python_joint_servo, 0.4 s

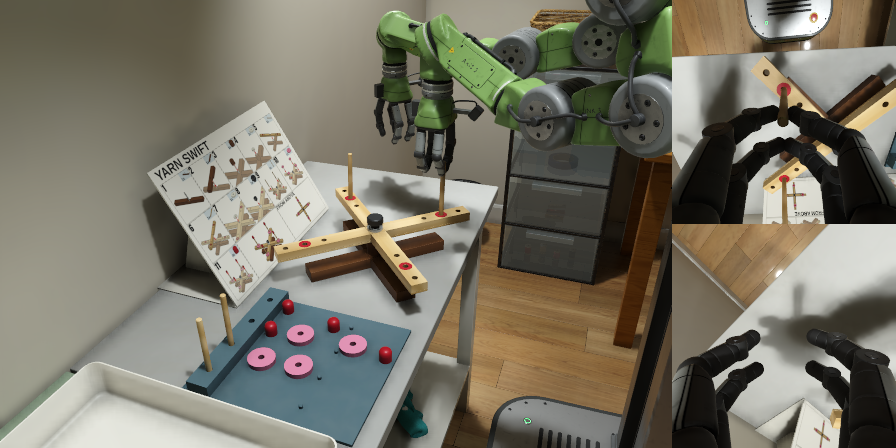R joints 16 8 52 40 44 -125 -108, 557 -333 139, 0 0 -100, -72 70 0, 45, tips 19 -30 147, 18 30 147, -18 30 146, -18 -30 146. L joints -40 -22 82 46 51 -137 -5, 392 -62 186, 0 1 -100, 12 99 1, 5, tips 19 9 146, 18 -12 146, -18 -4 146, -18 7 146. Torso joints 785. Base. Camera 143 1050 703, 34 -80 -49, -93 -36 -5
right.servo_j([0.277, 0.137, 0.916, 0.700, 0.768, -2.185, -1.882])
right.gripper.move(0.045)
right.move_thumb(0.019, -0.030, 0.147)
right.move_index(0.018, 0.030, 0.147)
right.move_middle(-0.018, 0.030, 0.146)
right.move_ring(-0.018, -0.030, 0.146)
left.servo_j([-0.702, -0.381, 1.440, 0.810, 0.890, -2.385, -0.091])
left.gripper.move(0.005)
left.move_thumb(0.019, 0.009, 0.146)
left.move_index(0.018, -0.012, 0.146)
left.move_middle(-0.018, -0.004, 0.146)
left.move_ring(-0.018, 0.007, 0.146)
torso.move(0.785)
base.move(0.000, 0.000, 0.000)

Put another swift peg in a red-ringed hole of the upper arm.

right.move_ring(-0.018, -0.031, 0.146)
left.servo_j([-0.702, -0.374, 1.400, 0.821, 0.863, -2.346, -0.118])
left.gripper.move(0.009)
left.move_thumb(0.019, 0.012, 0.146)
left.move_index(0.018, -0.013, 0.145)
left.move_middle(-0.018, -0.007, 0.146)
left.move_ring(-0.018, 0.010, 0.146)
